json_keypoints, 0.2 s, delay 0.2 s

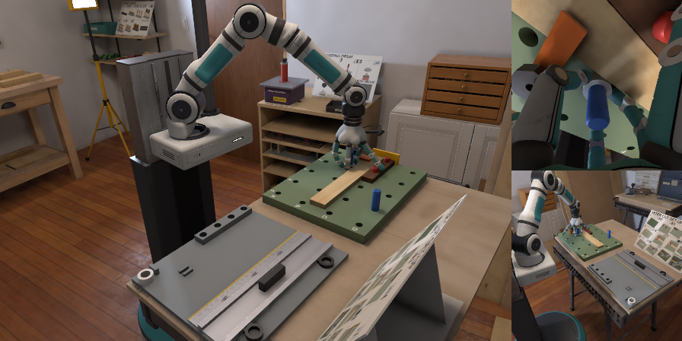R 494 367 910, 0 -2 -100, -17 -99 2, 32, tips 0 -24 147, 113 -37 129, 15 19 148, -13 19 148, -110 -36 131. Base. Camera 1155 -700 1523, -65 60 -46, 70 72 -5
{"arm": {"points": [493.8, 369.3, 1029.6, 498.4, 392.6, 909.2, 489.7, 341.8, 910.0], "thumb": [0.0, -23.9, 147.5], "index": [112.7, -37.1, 129.1], "middle": [14.6, 19.5, 147.8], "ring": [-13.4, 18.9, 147.6], "little": [-109.6, -35.7, 130.6]}, "base": [0.0, 0.0, 0.000]}

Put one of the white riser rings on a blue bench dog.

{"arm": {"points": [493.7, 369.3, 1029.5, 499.9, 401.9, 909.0, 488.1, 332.7, 910.1], "thumb": [0.0, -35.5, 144.9], "index": [118.0, -38.2, 123.8], "middle": [19.6, 26.5, 147.8], "ring": [-17.9, 24.9, 147.1], "little": [-111.5, -36.4, 128.7]}}
